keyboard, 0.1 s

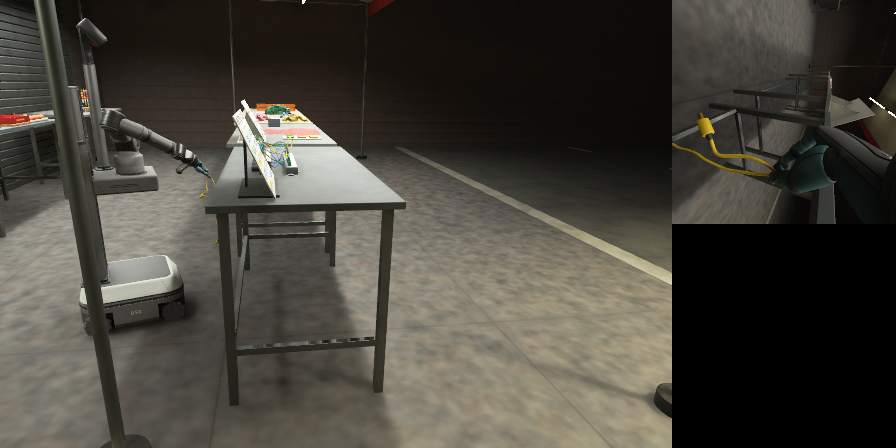R -650 463 2216, 69 71 14, -20 0 98, 0, tips 13 34 105, 14 45 106, 5 38 52. Base. Camera 1203, 1 31 95, 100 -2 0

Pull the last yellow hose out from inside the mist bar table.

> r6
